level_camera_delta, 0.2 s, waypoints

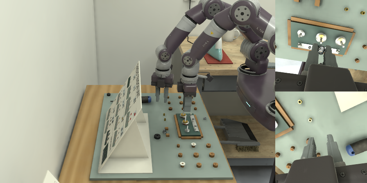R 115 703 1349, 0 100 0, -97 0 25, 26. L 211 674 1214, -1 100 0, -2 0 100, 15. Base. Camera 781, 0 44 90, 100 0 0

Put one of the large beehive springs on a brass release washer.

R500500500 L499508500500500500498 B500500500
